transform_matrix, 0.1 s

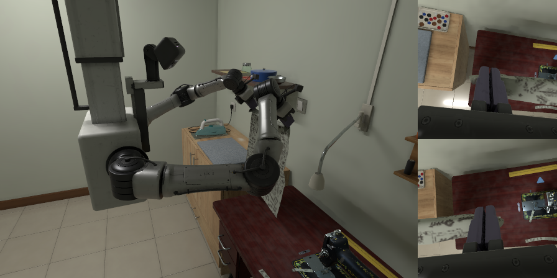R 651 -137 1312, 67 3 -74, 4 -100 0, 2. L 651 139 1311, 66 -3 -75, -4 -100 0, 2. Base. Camera 48 -889 1608, 31 87 -38, 94 -34 0
right matrix: 0.743 0.037 0.668 0.651 0.025 -0.999 0.028 -0.137 0.668 -0.004 -0.744 1.312; gripper: 0.002
left matrix: 0.750 -0.036 0.660 0.651 -0.025 -0.999 -0.026 0.139 0.661 0.003 -0.750 1.311; gripper: 0.002
base: 0.000 0.000 0.000

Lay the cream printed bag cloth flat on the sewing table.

right matrix: 0.743 0.033 0.668 0.651 0.025 -0.999 0.022 -0.138 0.668 0.000 -0.744 1.312; gripper: 0.000
left matrix: 0.750 -0.034 0.661 0.651 -0.027 -0.999 -0.021 0.141 0.661 -0.002 -0.750 1.312; gripper: 0.000
base: 0.000 -0.013 -0.001
